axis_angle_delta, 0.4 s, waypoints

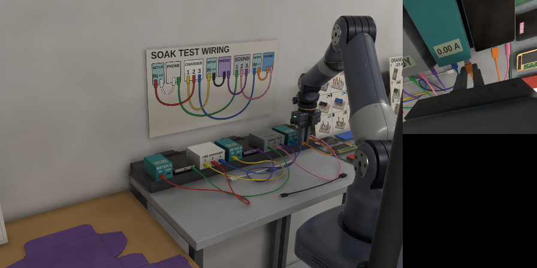R 523 -248 65, 1 0 -100, -1 -100 0, 15. Base. Camera -379 798 591, 78 -51 -35, -54 -84 1

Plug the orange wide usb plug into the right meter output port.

position: 1.9 0.0 0.1; gripper: 0.6
base: 0.0 0.0 0.0
